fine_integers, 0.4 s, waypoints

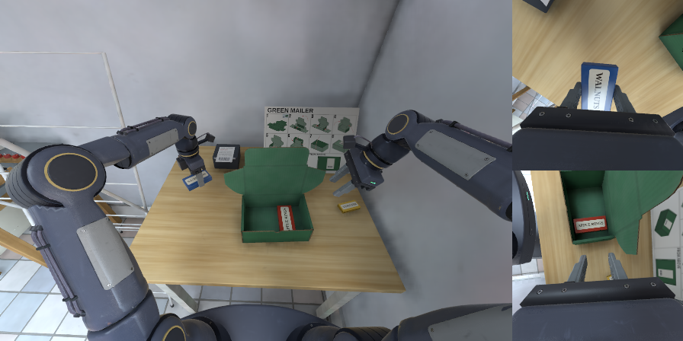R 432 -218 1021, 13 38 -92, 99 0 14, 40. L 544 247 919, 1 0 -100, -76 -65 -1, 57. Base. Camera 55 3 1430, 73 3 -69, 4 -100 0
43210,-21848,102131,-20386,-20861,-5531,3983,54360,24687,91944,-28468,13173,-57,5724,0,0,0

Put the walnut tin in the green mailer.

43218,-21855,102124,-20393,-20863,-5537,3983,40799,19286,92375,-30612,7271,14,4712,11,-6,1
